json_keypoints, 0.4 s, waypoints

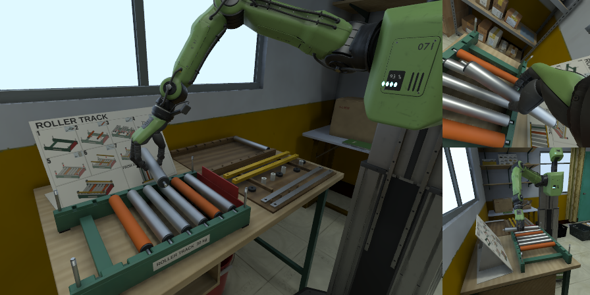R 551 -408 160, -12 0 -99, 99 0 -12, 26, tips 15 26 124, 22 67 125, 4 68 125, -12 67 122. Base. Camera 702 230 445, -49 -80 -34, -86 51 4
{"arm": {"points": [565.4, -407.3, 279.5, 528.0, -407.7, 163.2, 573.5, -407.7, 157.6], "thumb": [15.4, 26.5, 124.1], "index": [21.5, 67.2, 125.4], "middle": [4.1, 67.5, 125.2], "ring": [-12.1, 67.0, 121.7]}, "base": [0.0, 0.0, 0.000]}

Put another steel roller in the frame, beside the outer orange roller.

{"arm": {"points": [570.7, -406.4, 277.8, 539.8, -407.1, 160.8, 570.9, -407.1, 156.8], "thumb": [15.4, 54.6, 114.0], "index": [20.1, 50.1, 120.3], "middle": [4.7, 60.3, 122.0], "ring": [-11.7, 61.9, 120.2]}, "base": [70.9, 5.6, 0.163]}
